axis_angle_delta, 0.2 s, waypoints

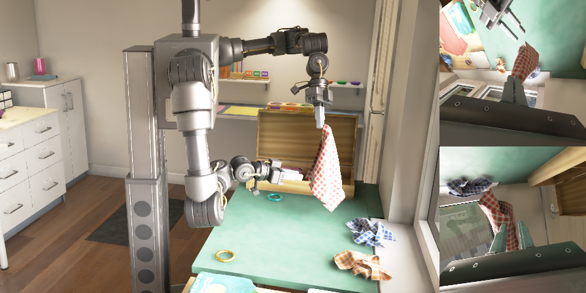R 417 -37 177, 93 30 -22, -31 95 0, 24. L 488 -14 356, 4 -44 -90, 61 72 -32, 2. Base. Camera 209 -1473 742, -4 95 -31, 100 4 1

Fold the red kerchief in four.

right position: 0.6 0.2 0.0; rotation: 0.86 0.02 -0.51 0.3
left position: 0.0 0.0 0.0; gripper: 0.3
base: 0.0 0.0 0.0
